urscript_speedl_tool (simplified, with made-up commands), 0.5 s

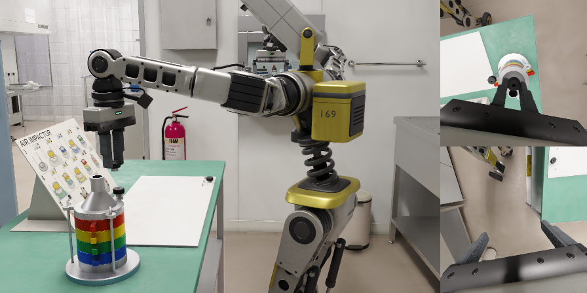R 200 124 1818, 0 100 0, -100 0 -7, 110. L -234 235 951, 1 100 1, -48 1 -88, 24. Base. Camera 496, 0 21 98, 100 1 0

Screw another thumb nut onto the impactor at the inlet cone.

right: speedl(in_tool([0.000, 0.000, 0.000, 0.00, 0.00, 0.00]), a=5)
right: rq_move(0)
left: speedl(in_tool([0.023, 0.073, 0.066, 0.01, 0.00, -0.30]), a=5)
left: rq_move(223)
set_base([0.000, 0.000, 0.000])
